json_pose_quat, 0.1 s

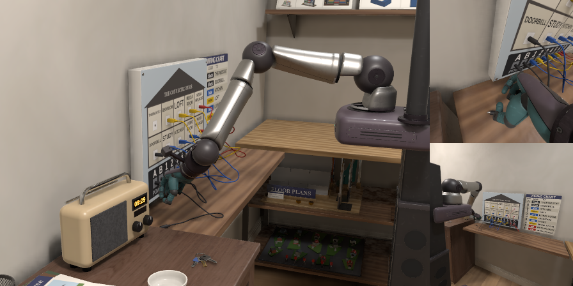R 645 258 86, 32 23 -92, 65 -76 3, 12, tips 17 28 106, 17 66 107, 6 44 74, -10 40 66, -21 39 59. Base. Camera 32 1565 624, 31 -92 -24, -95 -32 1
{"arm": {"position": [0.645, 0.258, 0.086], "rotation": [0.055, -0.918, -0.340, -0.197], "gripper": 0.012, "thumb": [0.017, 0.028, 0.106], "index": [0.017, 0.066, 0.107], "middle": [0.006, 0.044, 0.074], "ring": [-0.010, 0.040, 0.066], "little": [-0.021, 0.039, 0.059]}, "base": [0.000, 0.000, 0.000]}

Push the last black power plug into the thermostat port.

{"arm": {"position": [0.636, 0.256, 0.067], "rotation": [0.079, -0.883, -0.425, -0.184]}}
